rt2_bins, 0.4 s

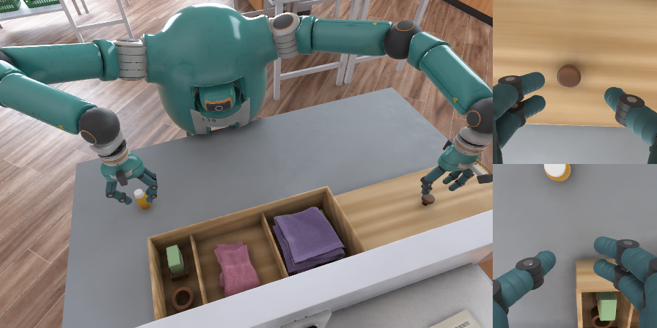R 436 -267 150, 1 -1 -100, -6 100 -1, 34, tips 0 -26 145, 12 25 147, -12 25 147. L 587 484 110, 0 0 -100, 4 -100 0, 53, tips 0 36 146, 12 -35 147, -12 -35 146. Base. Camera 934 -76 767, -65 12 -75, 24 97 -5

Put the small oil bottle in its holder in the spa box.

0 72 107 106 128 128 128 187 128 128 128 128 128 128 128 128 128 128 128 128 128 128 128 147 128 128 128 128 128 128 128 128 128 128 128 128
